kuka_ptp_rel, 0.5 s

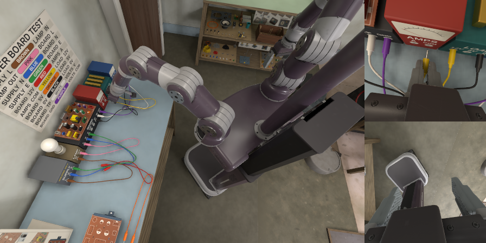R joints 52 -10 23 137 0 31 -32, 190 -353 226, 0 0 -100, -35 -94 0, 94. L joints 24 56 21 70 -63 12 80, 569 461 50, 34 35 -87, 71 -71 -1, 11. Torso joints 757. Base. Camera -81 448 872, 35 -27 -90, -56 -83 4

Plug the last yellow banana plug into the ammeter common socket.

R: PTP_REL {A1 -0.12, A2 0.02, A3 -0.01, A4 -0.02, A5 -0.04, A6 0.02, A7 0.16}
L: PTP_REL {A1 0.12, A2 0.93, A3 -1.04, A4 0.10, A5 0.85, A6 0.04, A7 -1.11}
L: GRIP(0.0)
